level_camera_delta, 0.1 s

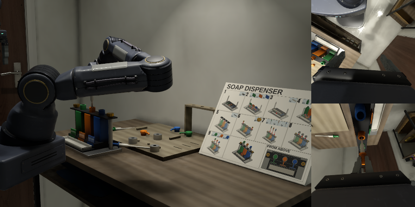R -253 167 1450, -48 71 52, -74 -1 -67, 11. L -641 68 1444, 0 100 0, -93 0 37, 110. Base. Camera 1192, 0 16 99, 100 0 0

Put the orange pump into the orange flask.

R500529499500500500497 L500500500500500500500 B500500500
